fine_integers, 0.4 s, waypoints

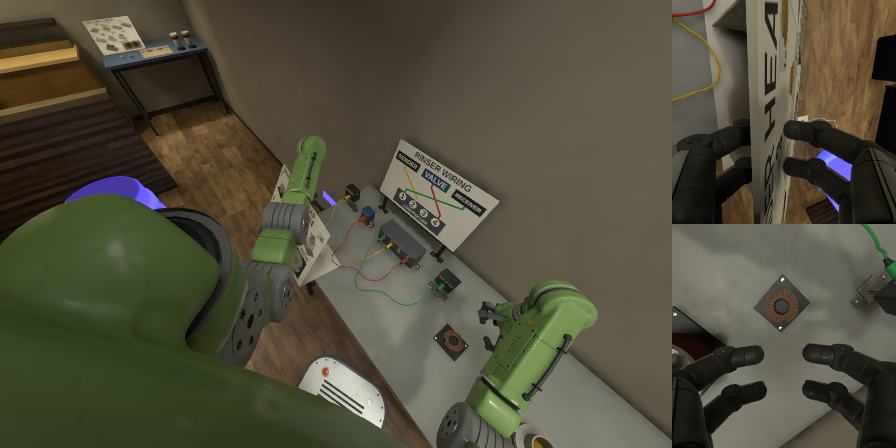R 433 -275 179, 0 0 -100, 94 34 0, 31, tips 18 -24 131, 18 23 131, -18 24 131, -18 -24 130. L 525 457 206, -30 17 -94, -81 47 34, 1, tips 19 6 131, 18 -11 132, -18 -12 131, -18 7 130. Base. Camera 99 37 875, 52 30 -80, 50 -87 0
43287,-27460,17907,17974,25743,45,3114,1825,-2369,13050,1842,2345,13095,-1842,2394,13075,-1842,-2391,13042,52522,45670,20557,14621,-25425,-4488,84,1865,630,13087,1842,-1054,13176,-1842,-1234,13059,-1842,709,13035,0,0,0

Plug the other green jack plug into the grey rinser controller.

43261,-27449,17922,17971,25739,57,3124,1824,-2375,13046,1842,2294,13076,-1842,2402,13067,-1842,-2399,13034,47940,47154,22172,14515,-25512,-4488,48,1866,-212,12383,1842,867,11860,-1842,391,12065,-1842,-979,11900,8,-4,2
